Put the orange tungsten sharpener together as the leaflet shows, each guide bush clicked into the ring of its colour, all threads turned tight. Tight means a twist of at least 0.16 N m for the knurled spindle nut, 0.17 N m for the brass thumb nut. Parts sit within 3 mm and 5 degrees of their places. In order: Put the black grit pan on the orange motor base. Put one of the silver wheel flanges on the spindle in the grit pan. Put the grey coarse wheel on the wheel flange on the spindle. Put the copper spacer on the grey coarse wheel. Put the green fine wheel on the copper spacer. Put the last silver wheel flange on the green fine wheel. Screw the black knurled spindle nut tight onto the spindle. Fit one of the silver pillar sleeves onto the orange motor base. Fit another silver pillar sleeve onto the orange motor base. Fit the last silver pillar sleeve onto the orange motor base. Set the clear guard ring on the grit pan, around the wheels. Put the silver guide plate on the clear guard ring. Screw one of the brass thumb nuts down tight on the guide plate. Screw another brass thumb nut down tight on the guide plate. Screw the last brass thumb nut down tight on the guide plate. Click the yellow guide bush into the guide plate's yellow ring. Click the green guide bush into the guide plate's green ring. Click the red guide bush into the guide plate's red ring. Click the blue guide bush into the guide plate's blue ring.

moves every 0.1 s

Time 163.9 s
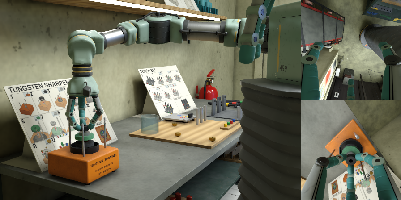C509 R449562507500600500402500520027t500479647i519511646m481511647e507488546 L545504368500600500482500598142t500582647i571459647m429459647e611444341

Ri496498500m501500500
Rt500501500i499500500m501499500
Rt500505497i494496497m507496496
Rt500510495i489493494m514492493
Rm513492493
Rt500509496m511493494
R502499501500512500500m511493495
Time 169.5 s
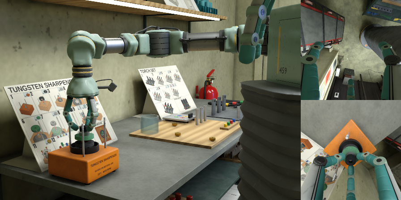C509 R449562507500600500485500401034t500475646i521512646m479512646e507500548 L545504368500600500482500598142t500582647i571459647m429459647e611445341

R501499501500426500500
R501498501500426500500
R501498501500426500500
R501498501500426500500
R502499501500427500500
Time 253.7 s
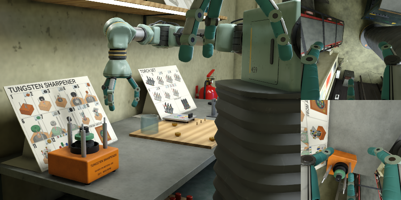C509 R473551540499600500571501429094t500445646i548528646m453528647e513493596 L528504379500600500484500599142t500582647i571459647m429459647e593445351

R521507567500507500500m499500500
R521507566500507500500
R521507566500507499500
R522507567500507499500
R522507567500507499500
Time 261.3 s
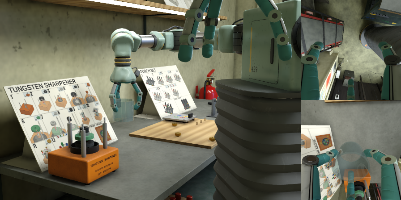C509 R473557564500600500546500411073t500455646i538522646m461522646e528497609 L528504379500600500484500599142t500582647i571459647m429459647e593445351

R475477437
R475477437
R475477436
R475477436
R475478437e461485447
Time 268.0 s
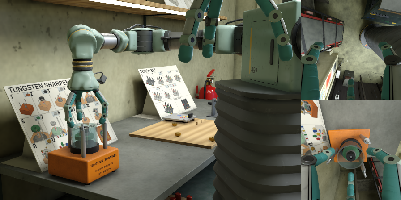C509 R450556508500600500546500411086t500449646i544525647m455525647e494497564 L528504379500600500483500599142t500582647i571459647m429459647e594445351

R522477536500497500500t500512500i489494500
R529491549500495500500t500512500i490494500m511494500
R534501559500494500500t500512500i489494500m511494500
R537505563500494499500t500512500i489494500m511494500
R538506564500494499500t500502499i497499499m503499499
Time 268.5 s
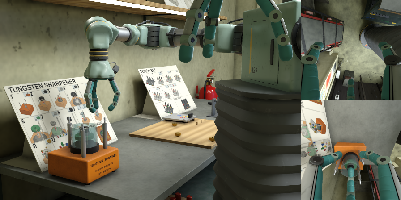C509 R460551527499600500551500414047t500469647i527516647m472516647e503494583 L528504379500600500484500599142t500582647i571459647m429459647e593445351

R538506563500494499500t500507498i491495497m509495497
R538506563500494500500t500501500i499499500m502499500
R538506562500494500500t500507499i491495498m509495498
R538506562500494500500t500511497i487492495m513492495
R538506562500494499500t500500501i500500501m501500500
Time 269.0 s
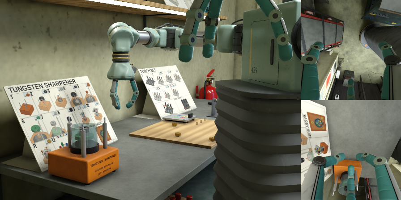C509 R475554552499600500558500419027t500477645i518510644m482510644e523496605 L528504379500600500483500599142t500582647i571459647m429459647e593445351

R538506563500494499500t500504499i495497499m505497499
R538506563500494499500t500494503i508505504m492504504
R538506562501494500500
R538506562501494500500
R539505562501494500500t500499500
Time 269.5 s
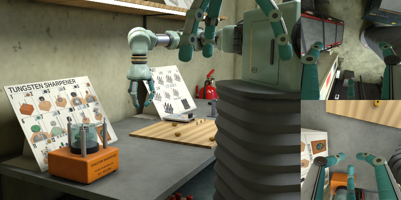C509 R491557578500600500565500424034t500474647i522513647m478512646e548497619 L528504379500600500484500599142t500582647i571459647m429459647e593445352

R538505562500494500500m499501500
R538505562500494500500
R538506562500494500500
R538506562501495500500
R538506562501494500500
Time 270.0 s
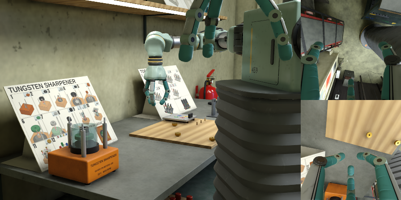C509 R506560603500600499571500430036t500474646i522513647m478513647e573498625 L528504379500600500483500599142t500582647i571459647m429459647e593445352

R538505562501494500500e546500501
R538505562500494500500e542500500
R538505562500494500500e538500499
R538505562500494500500e533498497
R538506562501494500500e528498497
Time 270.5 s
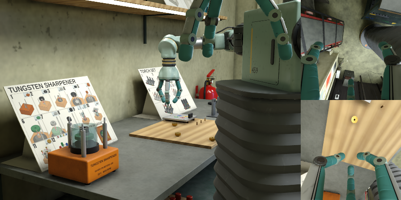C509 R521562629500600499577500436036t500474646i522513647m478513647e591497624 L528504379500600500484500599142t500582647i571459647m429459647e593445352

R538506562501494500500
R538506561501494500500
R538505562501494500500
R538505561501494500500
R538505562501494500500e501500500
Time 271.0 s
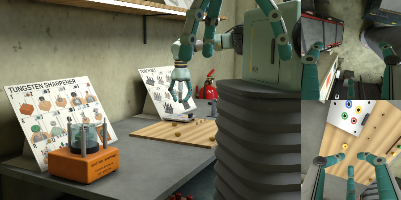C509 R536565654500600500582500443036t500474646i522513647m477513647e598496623 L528504379500600500484500599142t500582647i571459647m429459647e593445351

R537507559501494500500e496503501
R533509553500495500500e490506502
R526513541500496500500e488507502
R518518527e488509501
R510518514e492510501 Le500501500
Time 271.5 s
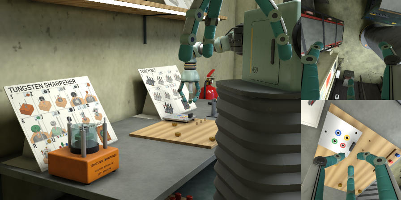C509 R548571674500600499585499448036t500474646i523513647m478513647e594498624 L528504379500600500483500599142t500582647i571459647m429459647e593445352

hold
R502504501
R502500500501500500500
hold
hold
hold
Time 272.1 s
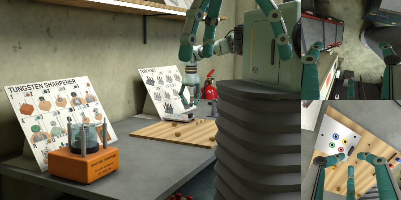C509 R549574676500600500586500448036t500474646i523513647m478513647e594500624 L528504379500600500484500599142t500582647i571459647m429459647e593445352

hold
R501498499
hold
R501498497
R501498497
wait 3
R502509499
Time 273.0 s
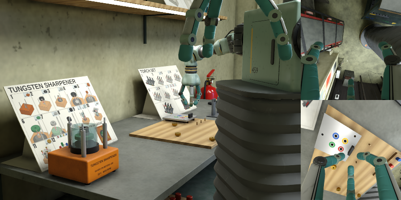C509 R549574675500600500586500448036t500474646i523513647m478513647e594500624 L528504379500600500483500599142t500582647i571459647m429459647e593445352

R503520499500499500500
R504531499
R503534500
R503530500
R501522499
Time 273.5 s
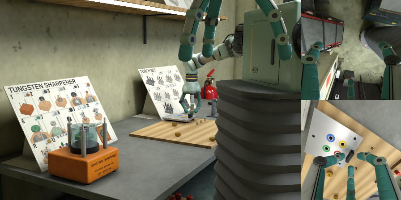C509 R549585675500600500586499449036t500474646i523513647m478513647e592504624 L528504379500600500484500599142t500582647i571459647m429459647e593445352

R501511499
R501504499
hold
hold
hold
Rt500504500i496497500m503498500
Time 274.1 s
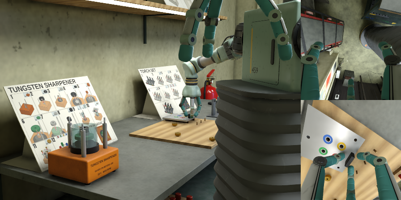C509 R550588675500600500586500449036t500474646i523513647m478513647e591505624 L528504379500600500483500599142t500582647i571459647m429459647e593445352

Rt500505500i495497500m504498500
Rm504498500
Rt500505500i495497500m504498500
Rt500505500i495497500m504498500
Rt500505500i495497500m504498500
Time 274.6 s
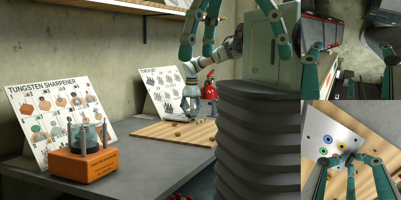C509 R550588675500600500586500449022t500482646i516509647m483510647e591505624 L528504379500600500484500599142t500582647i571459647m429459647e593445352

Rt500505500i495497499m504497500
Rt500505500i495497499m504497500
Rt500499500i495497500m504497500
Ri495497500m501500500
Rt500499499i495496499
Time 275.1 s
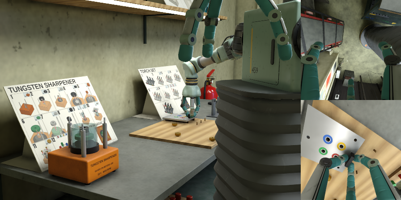C509 R550588675500600500586500449014t500483647i511508648m487508647e591505624 L528504379500600500484500599142t500582647i571459647m429459647e593445352

Ri494495499
Ri494495499m499500500
Rt500507497i491493494m509494495
Rt500520489i476484479m525485482
Rt500531479i466478462m536479467
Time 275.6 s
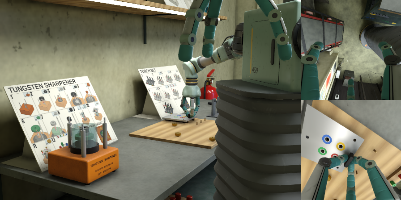C509 R550588675500600500586500449005t500484646i504505646m492505644e591505624 L528504379500600500484500599142t500582647i571459647m429459647e593445352

R501497499t500534476i466477461m534480465
R501493499501500501500i466478461
R502489499501500502500
R502485499502500504500t500532477e516498497
R502481499504500506500e523499496
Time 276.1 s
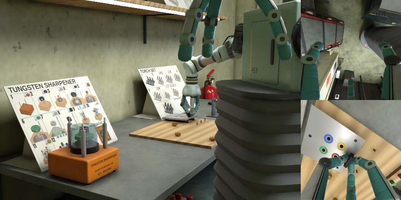C509 R550587675499600501586501449003t500485645i503505645m493505643e593505624 L528504380500600500483500599142t500582647i571459647m429459647e593445351

R502480498505500508500
R502479498505500509500
R502484499
R501489499
R500494499501500502500
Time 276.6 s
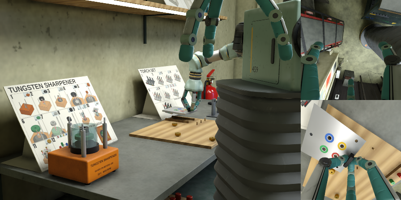C509 R550580675490599506586511450003t500485645i502505645m493505643e602504622 L528504379500600500484500599142t500582647i571459647m429459647e593445351

R500497499
hold
hold
R499491493
R495485485
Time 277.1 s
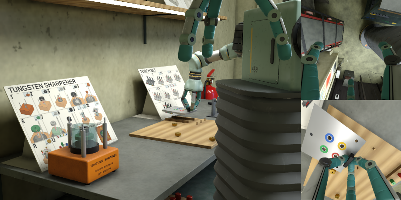C509 R549580675490599506586511449003t500485645i502505645m493505643e602504622 L528504380500600500483500599142t500582647i571459647m429459647e593445351

R486482469
R479482455
R473484443e512493497
R471484438500499501500e508495498
R470484436e501498500
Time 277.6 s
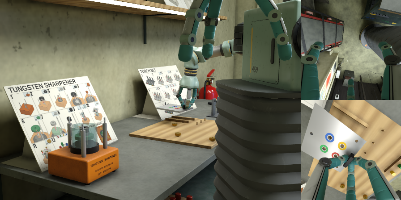C509 R542575661490599506586512449003t500485645i502505645m493505643e607500621 L528504379500600500483500599142t500582647i571459647m429459647e593445351

R469484436500499500500e494496502
R469484435e489499503
R469484435500499500500
R470484435
R470484436499499501500
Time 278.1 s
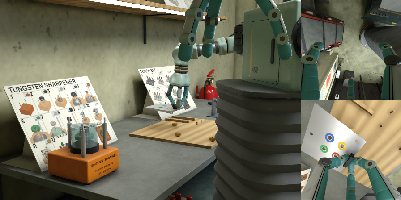C509 R529569635491599506586511451003t500485645i502505645m493505643e603499622 L528504379500600500483500599142t500582647i571459647m429459647e593445351

R470484436
R470484436e461500506
R470484436500499500500e454502505
R469485435e450503505
R469484436
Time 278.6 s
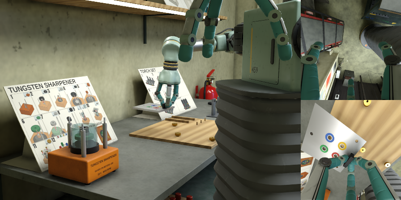C509 R515564607491599505587510452003t500485645i502505645m493505643e587499625 L528504379500600500483500599142t500582647i571459647m429459647e593445351

R469484436499499501500
R470484436
R470484435
R470484435500499500500
R470484435500499500500
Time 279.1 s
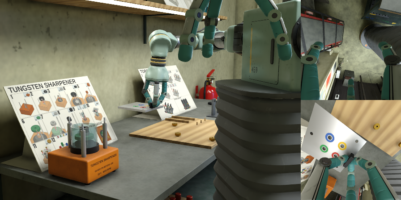C509 R502558581491600504587510452003t500485645i502505645m493505643e561498623 L528504379500600500484500599142t500582647i571459647m429459647e593445351

R470484436
R469484436
R470484436500499501500e430489465
R470484436
R470484436500499501500
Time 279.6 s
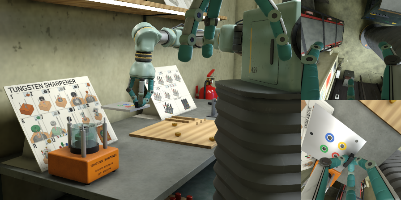C509 R489553555492600504588509453003t500485645i502505645m493505643e532495611 L528504379500600500483500599142t500582647i571459647m429459647e593445351

R470484437
R470484436499499500500
R470484436
R469485436
R469485437500499501500
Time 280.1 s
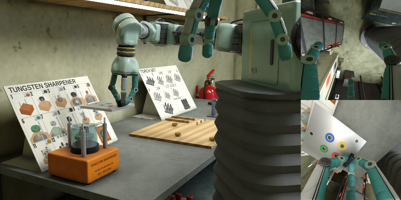C509 R476547529493600503589508454003t500485645i502505645m493505643e509491591 L528504379500600500484500599142t500582647i571459647m429459647e593445352

R470485437500499501500
R471486438
R475492445
R479499455499499501500
R486510470
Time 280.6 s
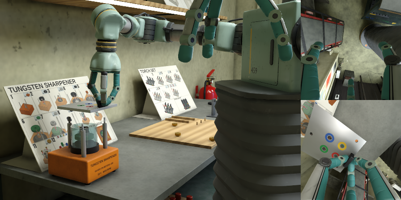C509 R464544505493600503589507455003t500485645i502505645m493505643e496488568 L528504379500600500484500599142t500582647i571459647m429459647e593445351

R492516483
R497514494
R500508499
hold
hold
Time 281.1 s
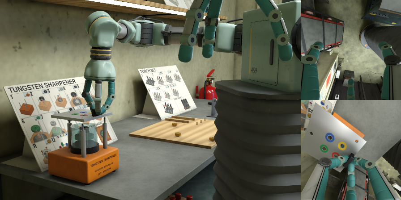C509 R462549500493600502589507455003t500485645i502505645m493505643e494492564 L528504379500600500484500599142t500582647i571459647m429459647e594445351

hold
hold
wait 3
R502498503
R502498504501500501500
hold
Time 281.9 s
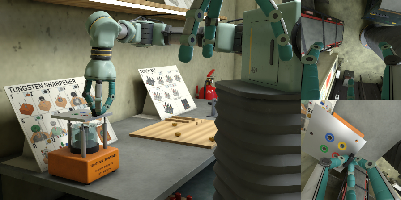C509 R462549500493600502589507455003t500485645i502505645m493505643e494492564 L528504379500600500483500599142t500582647i571459647m429459647e594445351

hold
hold
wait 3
R501500500500499501500
R501503499
R501505499500499502500
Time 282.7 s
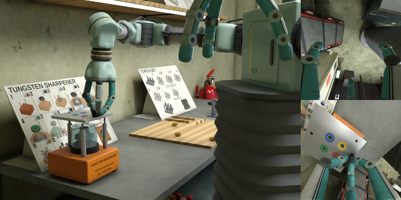C509 R462550501493600502590507456003t500485645i502505645m493505643e494492564 L528504379500600500484500599142t500582647i571459647m429459647e594445351

R501506500
R501505501
R501505501
hold
hold
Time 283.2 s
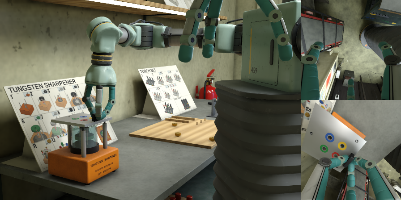C509 R462553500492600502590508456003t500485645i502505645m493505643e494494564 L528504379500600500484500599142t500582647i571459647m429459647e594445351

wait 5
R501502501
R502507501
R502509501
R501507501
R501503501
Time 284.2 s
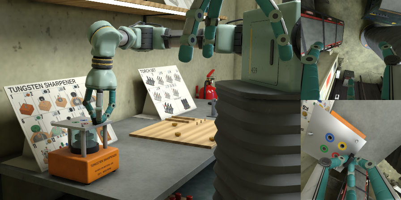C509 R462556500492600502590508456003t500485645i502505645m493505643e494496564 L528504379500600500484500599142t500582647i571459647m429459647e594445351

hold
hold
R501500501500499500500t500526484i473481473m527484477
Rt500509496i489493493m510494494
Rt500499500i501500500m499500500
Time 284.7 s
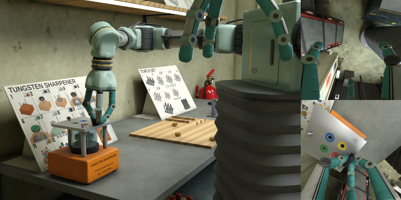C509 R462556500492600502590508457004t500485646i503505645m493505644e494496564 L528504379500600500484500599142t500582647i571459647m429459647e593445351

R501500501500500500500t500498500i502501500m498501500
Rt500497500i503502500m498502500
Rt500497500i503502500m498502500
Rt500491500i515507500m492505501
Rt500493500i518506501m491505502
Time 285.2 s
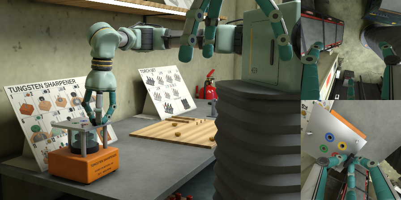C509 R462557500492600502590508457015t500479646i508509645m488507644e494496564 L528504379500600500484500599142t500582647i571459647m429459647e593445351

Rt500498500i513504501m492504502
hold
R501496501i501500501m497501501
R501486502
R502475503t500497500i502501500m496502500
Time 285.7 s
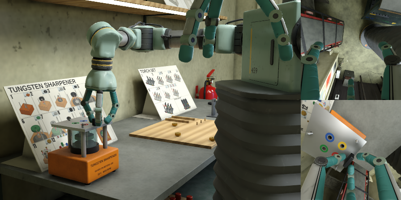C509 R462556500492600502590508457031t500476646i521513647m480512646e494496564 L528504379500600500484500599142t500582647i571459647m429459647e593445351

R505468510500497500500i502501500
R510470520500493500500
R516481536500487500500
R522493550500482499500
R526504560501478499500
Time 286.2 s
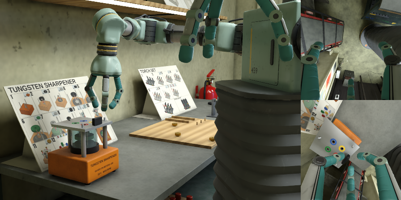C509 R466546509492600501594508467037t500473646i523514647m477513646e498490574 L528504379500600500483500599142t500582647i571459647m429459647e593445351

R528508565501476499500
R529511566501476499500
R529511566501476498500
R529511566501476498500
R529511566501476499500
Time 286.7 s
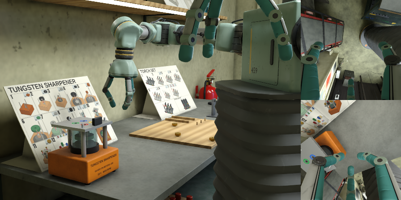C509 R477551536493600500600507501037t500473646i523514647m477513646e515491597 L528504379500600500483500599142t500582647i571459647m429459647e593445351

R529511566501475499500
R529511566501475499500
R529511565501475499500
R529511565501476499500
R529511565501476499500
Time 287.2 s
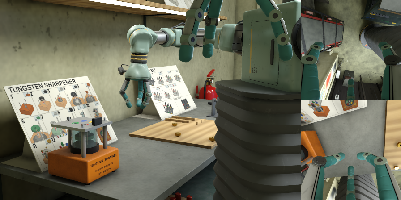C509 R488556562495600499594506535037t500473646i523514647m477513646e539495615 L528504379500600500483500599142t500582647i571459647m429459647e593445351

R529511566501476499500
R529511566501475499500
R529511565502475499500
R529511565502475499500
R529511565502475499500
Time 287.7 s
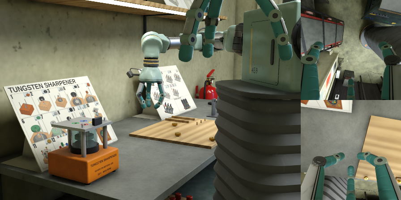C509 R500561589496600498577504564037t500473646i523514647m477513646e564499623 L528504379500600500483500599142t500582647i571459647m429459647e593445351

R529510565501475499500
R529511565501475499500e545504503
R529510565501475499500e538505501
R529511565501475499500
R529511565501475499500
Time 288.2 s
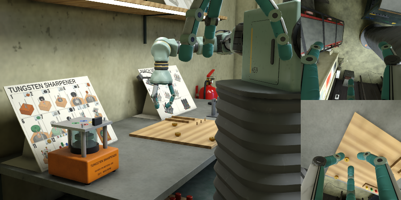C509 R511565616498600498550502586037t500473646i523514647m477513646e582501625 L528504379500600500484500599142t500582647i571459647m429459647e593445351

R529511565501475499500
R529510565502475500500
R529510564502476500500e513498499
R527512559502477500500e510499499
R524515551501479499500e501501500
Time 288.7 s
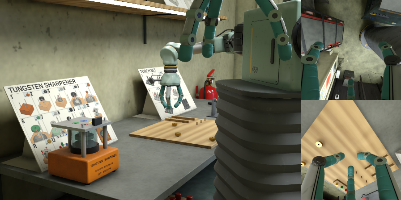C509 R522571642500600499519501598037t500473646i523514647m477513646e590500624 L528504379500600500484500599142t500582647i571459647m429459647e593445351

R517519536501485499500e497503500
R511521522501491500500
R505516510
hold
hold
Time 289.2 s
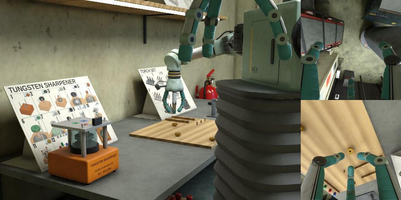C509 R527578652500600500505500600037t500473646i523514647m477513646e589501624 L528504379500600500484500599142t500582647i571459647m429459647e593445351

R501499499
hold
hold
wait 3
R501498498
R501498497
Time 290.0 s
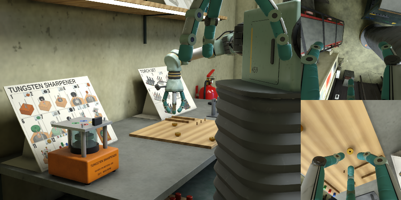C509 R527578652500600500505500600037t500473646i523514647m477513646e589501624 L528504379500600500484500599142t500582647i571459647m429459647e593445351

R501498497
hold
hold
hold
R502509499
R503520499
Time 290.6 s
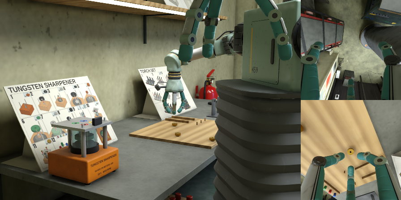C509 R527580652500600500505500600037t500473646i523514647m477513646e589501624 L528504379500600500484500599142t500582647i571459647m429459647e593445351

R503533498
R503537499
R502533499
R502523499e493509500
R501512499
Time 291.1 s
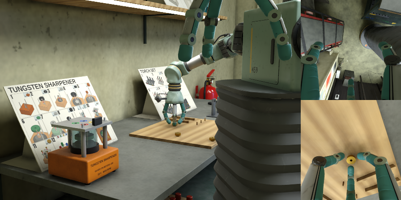C509 R527593651500600500505500600037t500473646i523514647m477513646e585503625 L528504379500600500484500599142t500582647i571459647m429459647e593445351

hold
hold
hold
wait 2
Rt500507500i493496500m506496500
Rt500511500i490494500m509495500
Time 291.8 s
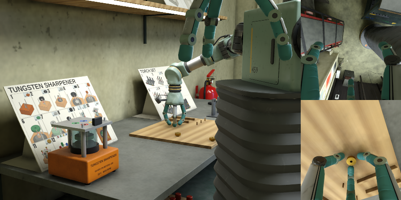C509 R527594651500600500505500600037t500474646i523514647m477513646e585505625 L528504379500600500484500599142t500582647i571459647m429459647e593445351

Rt500511500m510495500
Rt500502499i496497498m503498499
Rt500504497i492495495m507496496
Rt500509495i487492492m513492492
R501495499t500511495i486492492m515492492
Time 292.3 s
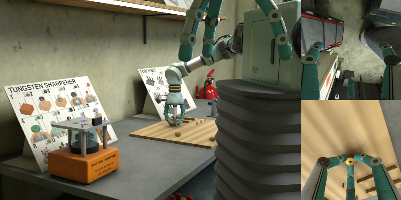C509 R527594651500600500505500600019t500482645i515508646m484509646e585505625 L528504379500600500484500599142t500582647i571459647m429459647e593445351

R501490499
R501486499i487493493m514493493
R501484499
R501486499
hold
